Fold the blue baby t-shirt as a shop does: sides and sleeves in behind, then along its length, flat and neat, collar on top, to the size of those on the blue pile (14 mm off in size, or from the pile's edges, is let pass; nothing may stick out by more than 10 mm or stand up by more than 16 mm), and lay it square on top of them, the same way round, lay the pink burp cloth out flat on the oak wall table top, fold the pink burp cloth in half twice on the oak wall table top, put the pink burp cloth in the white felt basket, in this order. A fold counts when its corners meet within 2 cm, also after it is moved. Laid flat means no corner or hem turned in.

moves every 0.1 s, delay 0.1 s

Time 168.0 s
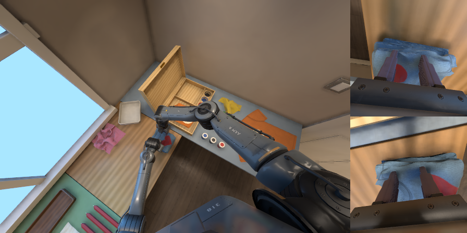C566 R479724315495599491587500450044e536607300 L472724287505599509413500550044e460649194 E475567

hold
R500495500 L500496500
R501490500500500500503 L500491500500500500503
R501486500 L500487500
R501484500500500500505e508487511 L499484499500500500505
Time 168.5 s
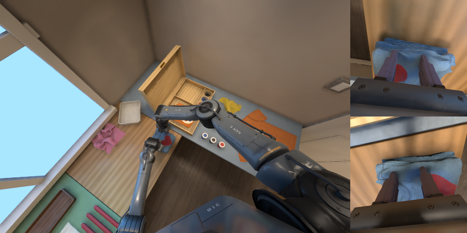C566 R480721315495599491587500450044e539605303 L472721287505599509413500550044e460649193 E475567

R501482499 L498483499
R501480499500500500517 L498482499500500500512
R503479499 L498482498
R504479498501500500514 L496482497500500500515
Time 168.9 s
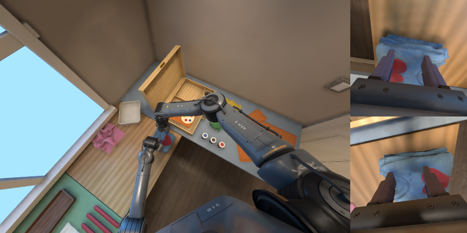C566 R480712315495599491587500450061e543599308 L472713286505599509413500550058e461649191 E475567

R505479497501500499500 L494483496
R505480496501500499512 L493484494500500500514
R506483496501500499500 L492486493
R507485495501500499507 L492488493500500500508
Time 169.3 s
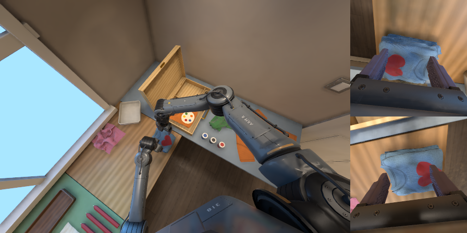C566 R482704313496600493587500450087e547595311 L469706284505599509413500550086e463649189 E475567

R506487496 L493491494
R504490497 L494493495
R502494498 L496496497
L499498499
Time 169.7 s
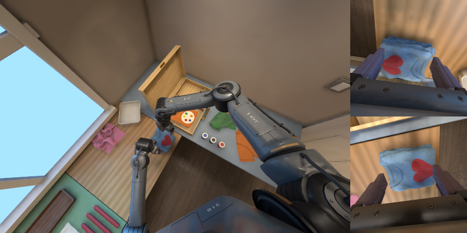C566 R484698312496600494587500450094e551592313 L466702282505599509413500550094e464649186 E475567

hold
hold
R499503506499500502492
R498506512498500503479
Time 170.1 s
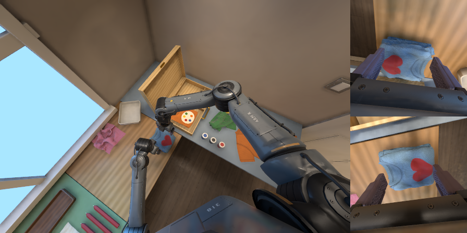C566 R484698312496600493587500450094e551592314 L466701281505599509413500550094e464649186 E475567

R498508516497500505500
R495510517497500506463
R495513519496500507500
R494514519495500508465
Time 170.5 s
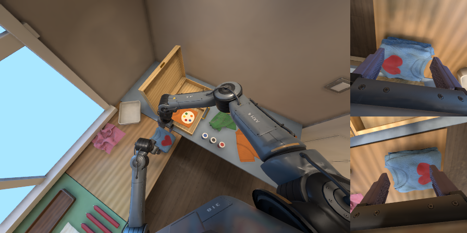C566 R483702319489599489586504450067e553595313 L466701281505599509413500550094e464649186 E475567

R494517519495501508500
R493518517496501508477
R493519514496500509500
R492520511495500509486
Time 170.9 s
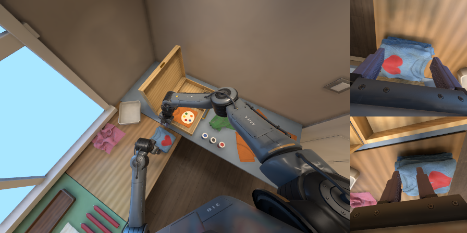C566 R480709327476595482585511449023e550601309 L466701281505599509413500550094e464649186 E475567

R492521508496500507500
R492521505497500505500
R494521504
R495520503500501501500e468517472
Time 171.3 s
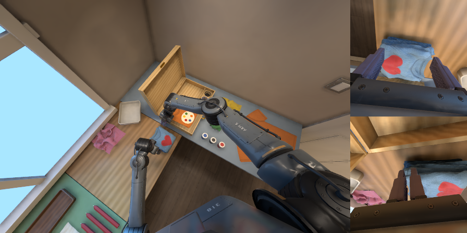C566 R477719330468591475584516448012e538609300 L466701281505599509413500550094e464649186 E475567

R496518503e474517472
R498514503e483516475
R497506501e494508488
R497502498e501500501
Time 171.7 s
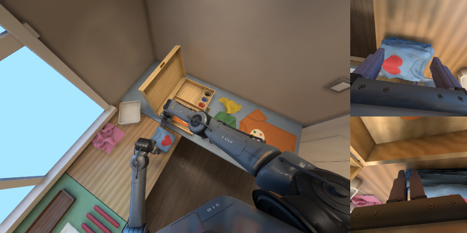C566 R475725330467591476584516448012e530615291 L466701281505599509413500550094e464649186 E475567

R497501496
R497500495
R496500494
R496500494
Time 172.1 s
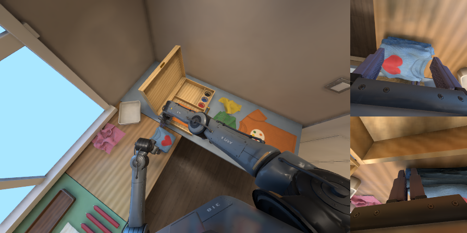C566 R474726329467591476583517447012e531614292 L466701281505599509413500550094e464649186 E475567

R496500492
R497499494
R497499495
R498500496
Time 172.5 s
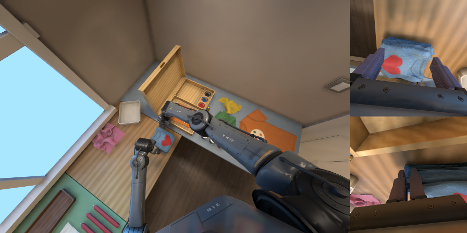C566 R472725326467591476583517447012e532612294 L466701281505599509413500550094e464649186 E475567

R499500497
hold
hold
hold
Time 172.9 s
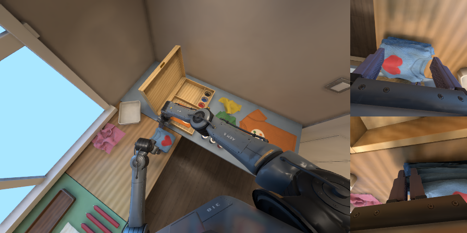C566 R472725325467591476583516447012e532612295 L466701281505599509413500550094e464649186 E475567

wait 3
R503500505
R506500510
R508499512
R508497511500500500511
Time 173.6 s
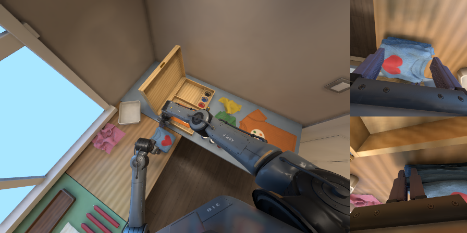C566 R473725328467591476583516447012e531613293 L466701281505599509413500550094e464649186 E475567

R507496506501500498500
R506493501503500496524
R505487495504500496500
R506481492504499495529
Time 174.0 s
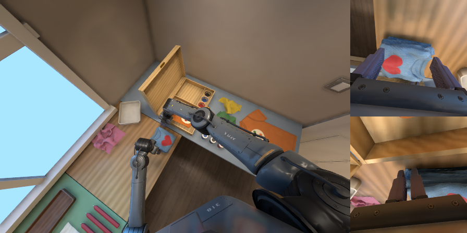C566 R476724330470593478584515448021e534610297 L466701281505599509413500550094e464649186 E475567

R508477489504499494500
R508476486504500494514
R509477486504500494500
R508479486504500494510
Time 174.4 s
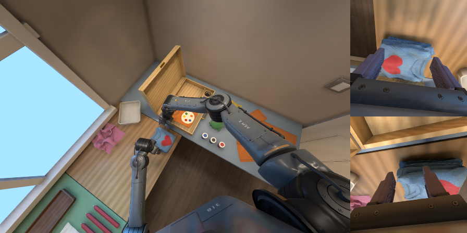C566 R479714325477596485585512449063e548603308 L466701281505599509413500550094e464649186 E475567

R506482485503500494500
R505484485502500494509
R505485486502500494500
R504485487502499495507
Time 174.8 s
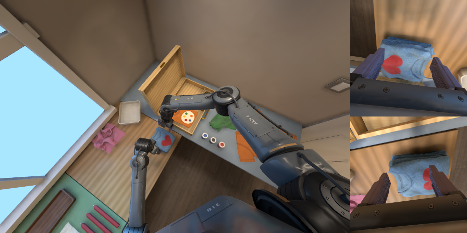C566 R483706319486599490586507449083e553597312 L466701281505599509413500550094e464649186 E475567

R503487487502499495500e496490503
R503489488501500495504e494491502
R502491490501500496500
R501493492501500497500
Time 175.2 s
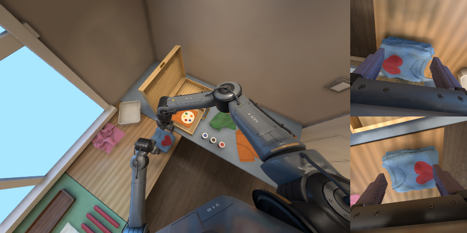C566 R484699313495600493587501450094e552593313 L466701281505599509413500550094e464649186 E475567

R501496495
hold
hold
hold
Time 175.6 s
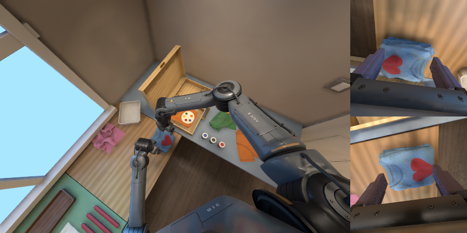C566 R485698311497600494587500450094e551592314 L466701281505599509413500550094e464649186 E475567

hold
hold
hold
R499501499
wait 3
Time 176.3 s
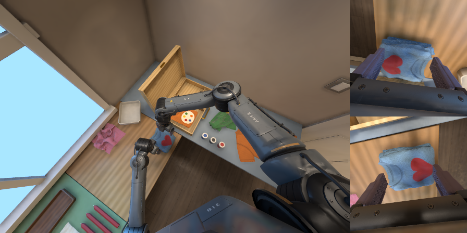C566 R484698311496600494587500450094e551592313 L466701281505599509413500550094e464649186 E475567

B500501501
B502508508
B505520522
B507534538
B509545551
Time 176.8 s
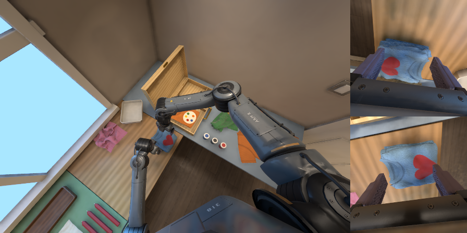C567 R477700310497600494587500451094e538595312 L459703279505599509413500549094e455651182 E475567

B511553559
B512558563
B511558564
B510554560
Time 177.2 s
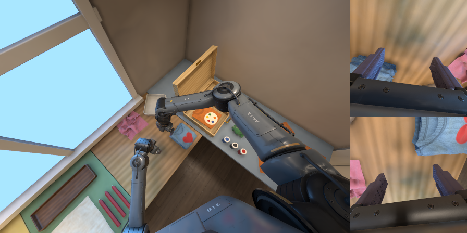C567 R471703300497600494589500455094e532597305 L454706269505599510411500545094e455654172 E475567

R502500499 B509546551
B507535540
B505522526
B502509510
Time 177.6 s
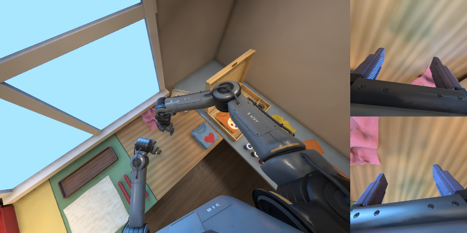C566 R482699309497600494587500451094e549594312 L463703279505599509413500549094e463651184 E475567

hold
hold
hold
hold
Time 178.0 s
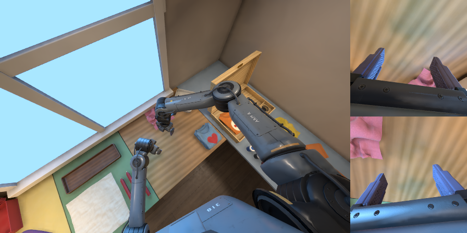C566 R485703310497600494586500449094e551597311 L467706280506599509414500551094e463654185 E475567

hold
hold
hold
hold
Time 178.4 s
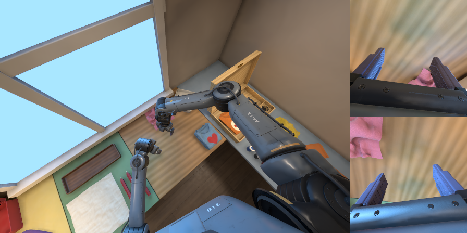C566 R485703310496600494586500449094e551597311 L466706280505599509414500551094e463654185 E475567

R500502500 L500502500
R500509500e500509500 L500509500e500509500
R500517500e500518500 L500517500e500518500
R501523499e500522500 L500523499e500522500
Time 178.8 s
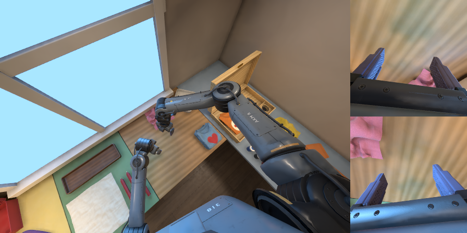C566 R485704310496600494586500449094e551598311 L466708280505599509414500551094e463655185 E475567

R500524500e499522499 L500524500e499521500
R500523500e499522499 L500523500e499520500
R500518500e500519500 L500518500e500520500
R500511500e501514502 L500511500e502517500
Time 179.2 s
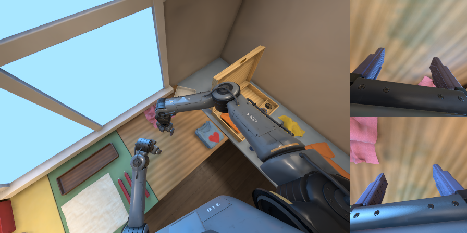C566 R482705309497600494586500450094e548599311 L463708280505599509414500550094e461655185 E475567

hold
hold
hold
hold
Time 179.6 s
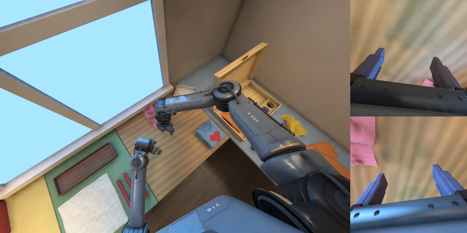C566 R481702311496600494586500450094e547597313 L462706281505599509414500550094e460654186 E475567

L500500500
R501500503500501500495 L500500503500501500495
R502500509501502500500 L500500509499502501500
R504500515501504499487 L499500515499503501487
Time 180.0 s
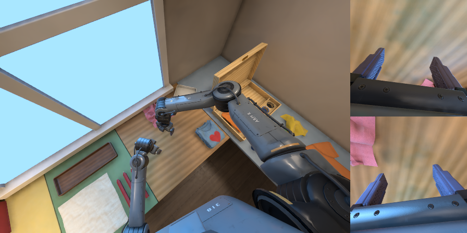C566 R481702311496600494586500449094e548597313 L462706282505599509414500551094e460654188 E475567

R505501519501505499500 L499500520499505501500
R505502521501505499477 L499502522498506501486
R506502522501506499500 L499502524498506502500
R506503524502507499470 L498503526498506502489
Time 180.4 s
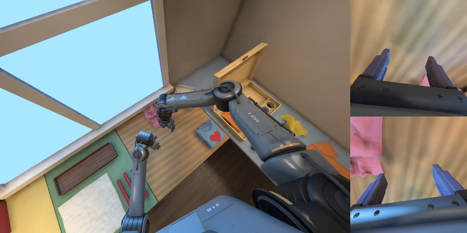C566 R483703319498600496582500443088e548597313 L462706289504600506418500557070e459653196 E475567

R507504526502507499500 L498504527497507502500
R508505526502507499487 L498504528497507502488
R508506526502507499500 L498504529498507502500
R508507524501507499493 L498505529498507501492
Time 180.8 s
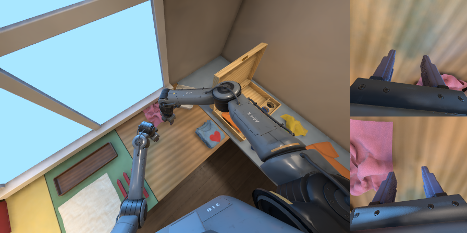C566 R486705330499600498576500435046e547597313 L461708301501600502424500565047e456650210 E475567

R507508523501507499500 L498506528499507501500
R507509523501506499493 L498507527500507500494
R507512521500506500500 L498508525500506500500
R506514518500506500495 L499508523500505500494
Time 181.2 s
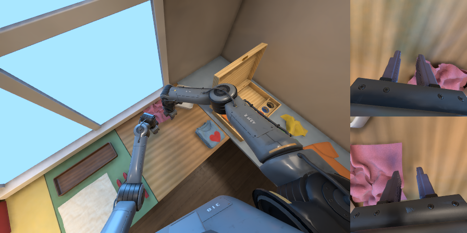C566 R490708341500600500569500427032e544599311 L460711314500600500431500573033e454643225 E475567

R506513516501505500500 L499509521500505500500
R505512513501504500496 L499508518501504500497
R504511511500503500500 L499506516501503500500
R502507507500502500500 L499505510500503500500
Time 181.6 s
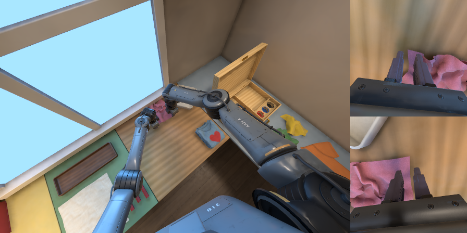C566 R492714348500600500563500422023e539604307 L460715323500600500437500578024e452635237 E475567

R501503503
R501501501
hold
hold
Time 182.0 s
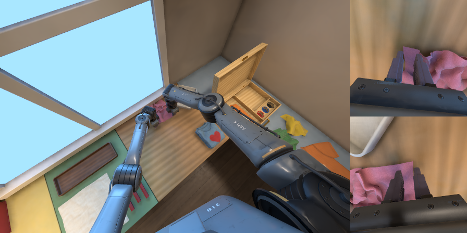C566 R493716350500600500561500421023e535605305 L460716326500600500439500579024e452631241 E475567

R499503501 L499502501
R500506501 L499506501
R499510500 L499508501
R499510502e480510483 L500510501
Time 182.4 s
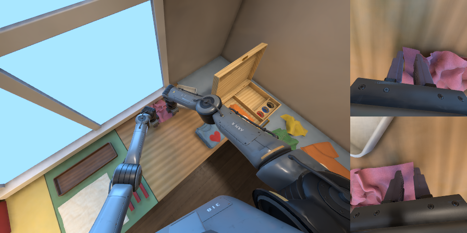C566 R493717350500600500561500421023e533607303 L459717326500600500439500579024e452630242 E475567

R499511502e482511482 L499510501
R498510503 L499510501
R497508503 L500508501
R498506502 L500507501
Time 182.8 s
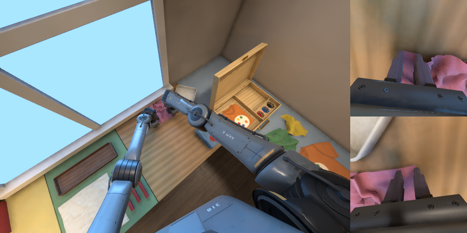C566 R492722351500600500561500421023e525612295 L459722326500600499439500579024e453626246 E475567

L499504501
R500501501
hold
hold
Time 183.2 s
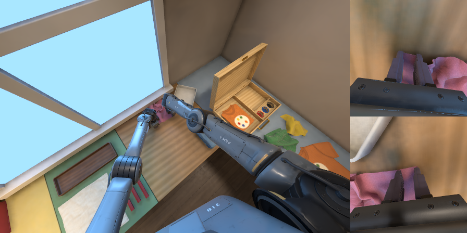C566 R492724351500600500561500421023e525613294 L459724327500600500439500579024e454623249 E475567

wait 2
R501500500
R501500501
R501500501
hold
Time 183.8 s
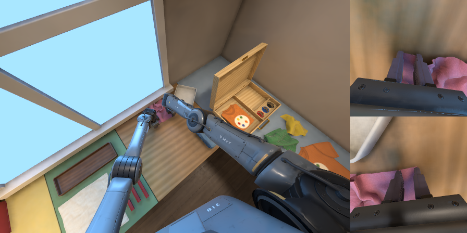C566 R492724351500600500561500421023e525613294 L459724327500600500439500579024e454623249 E475567

hold
hold
R500501500 L500501500
R500503500 L500502500
R500503500 L500502500
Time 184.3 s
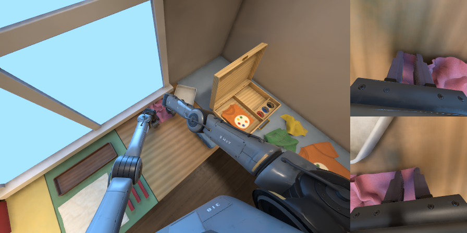C566 R492724352500600500561500421023e525613294 L459724327500600500439500579024e454623249 E475567

R500503500
R500503500 L500501500
L500502500
L500502500
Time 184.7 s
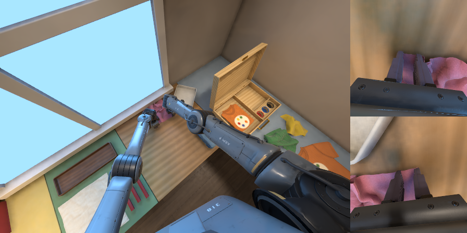C566 R492724352500600500561500421023e525614293 L459724327500600500439500579024e454622250 E475567

R500502499500500500495 L500502500500500500495
R500501499 L499502500
R500501500500500501490 L499502500500500500490
R500501499 L498502500
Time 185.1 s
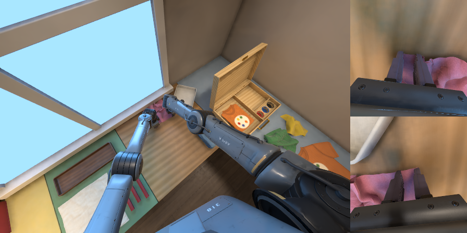C566 R492724352500600500561500421014e525614294 L459725327500600500439500579024e455618253 E475567

hold
L499502499500500500497
hold
hold
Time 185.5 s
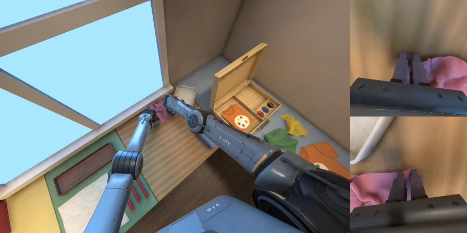C566 R492724352499600500561500421014e525614294 L458725327500600500439500579012e455618253 E475567

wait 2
L500502498
R501502499500500499500 L500502498500499500503
R501502498500500499493 L500503498500499500494
R502502498500500500493 L500503497500500500494
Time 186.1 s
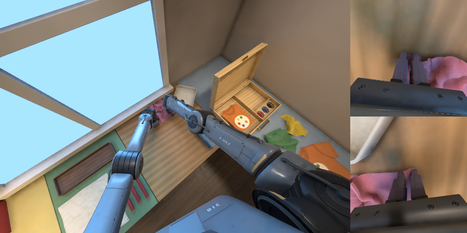C566 R492724352500600500561500421014e525614293 L458725328500600500439500579012e455618253 E475567

R502502497500500500493 L501503497499500500494
hold
L501503496500500500493
R501502498500500500495 L500503497500500500495
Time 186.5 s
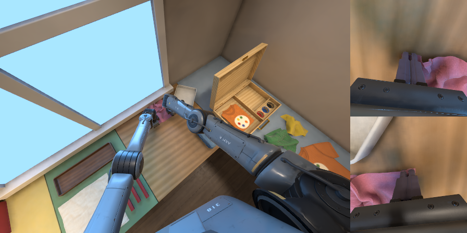C566 R492724351500600500561500421004e525614294 L459725327500600500439500579004e456618253 E475567

hold
hold
hold
hold
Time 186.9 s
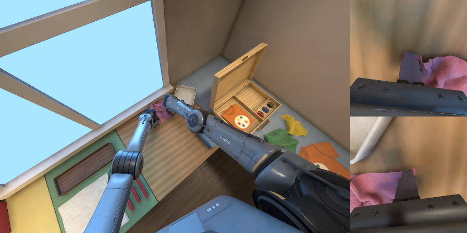C566 R492724351500600500561500421000e525614294 L459725327500600500439500579000e455618253 E475567

hold
R502499498e503495506 L500499498e495513491
R502495498e507488513 L500495497e491521484
R501490499e509484517 L500490497
R500487501 L500488500
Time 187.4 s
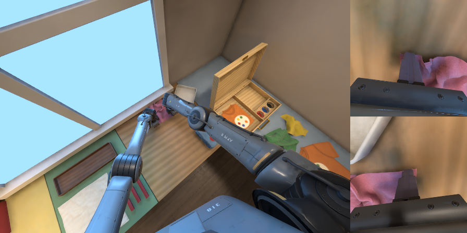C566 R492723351500600500561500421000e526611297 L459723327500600500439500579000e454623249 E475567

R499490501 L500493500
L500497500
R500500498499500500500
hold
